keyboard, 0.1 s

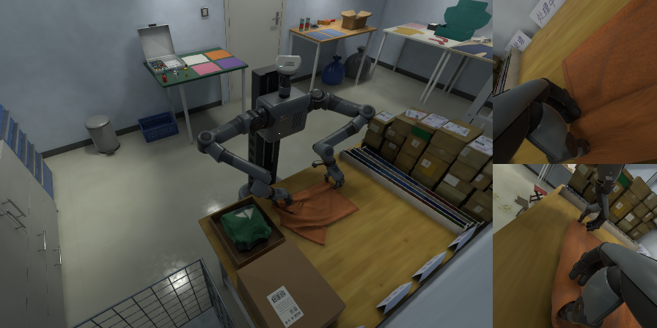R 181 1068 855, 16 99 5, 93 -17 34, 40, tips 17 18 123, 26 75 124, 6 75 124, -15 75 121. L 484 1071 990, 3 98 20, -69 -12 72, 37, tips 17 -19 124, 26 -74 124, 6 -72 124, -15 -74 121. Base. Camera 1103, 0 68 73, 100 0 0

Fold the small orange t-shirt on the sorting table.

R> x1 thumb 0 1 0 L> thumb 0 -2 0
